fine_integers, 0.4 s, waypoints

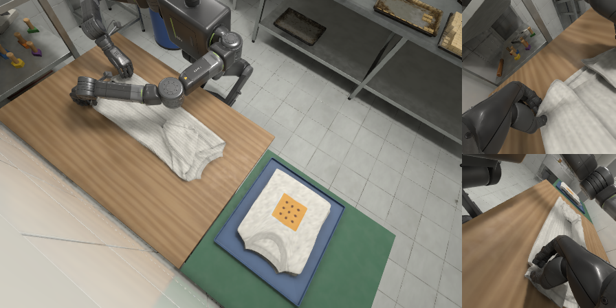R 350 -161 19, 0 2 -100, -6 100 3, 12, tips 15 28 125, 21 54 126, 4 54 126, -13 51 122, -28 56 109. L 573 -145 19, 0 -4 -100, -6 100 -4, 10, tips 15 -32 124, 21 -58 126, 4 -55 126, -12 -54 122, -28 -55 110. Base. Camera 744 679 945, -39 -18 -91, -63 77 11
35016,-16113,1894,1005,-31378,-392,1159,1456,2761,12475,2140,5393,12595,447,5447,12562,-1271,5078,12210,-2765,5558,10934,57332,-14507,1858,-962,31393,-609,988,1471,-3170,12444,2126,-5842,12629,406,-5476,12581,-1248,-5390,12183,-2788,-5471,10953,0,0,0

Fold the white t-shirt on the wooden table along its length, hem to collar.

34977,-15973,1626,1013,-31341,-447,0,1499,3475,12345,2104,4672,12452,445,4735,12484,-1263,4734,12171,-2751,4951,10937,57376,-14328,1293,-980,31419,-554,0,1515,-4077,12340,2088,-5054,12471,400,-4698,12519,-1248,-4713,12186,-2787,-4925,10954,7,-1,1
